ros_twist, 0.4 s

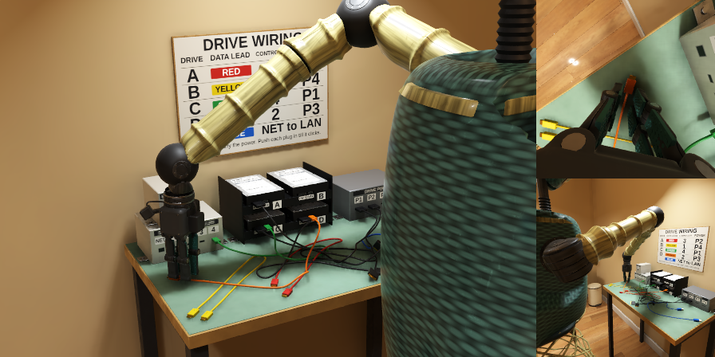R 675 213 30, 1 2 -100, 58 -81 -1, 20. Base. Camera -493 692 619, 82 -49 -30, -52 -85 -3

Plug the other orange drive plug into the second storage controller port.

twist: {linear: {x: 0.001, y: -0.002, z: -0.022}, angular: {x: 0.00, y: 0.00, z: -0.02}}
gripper: {position: 0.020}
cmd_vel: {linear: {x: 0.000, y: 0.000}, angular: {z: 0.000}}
